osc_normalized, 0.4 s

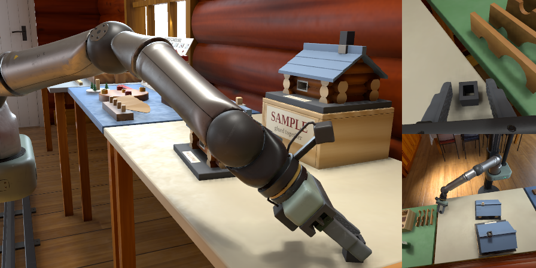R 530 -686 28, 67 -38 -64, -49 -87 1, 45. Base. Camera 116 -1075 317, 40 88 -25, 91 -41 1

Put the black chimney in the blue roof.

[-0.001, -0.002, -0.018, 0.000, 0.000, 0.000, 0.88, 0.000, 0.000, 0.000]
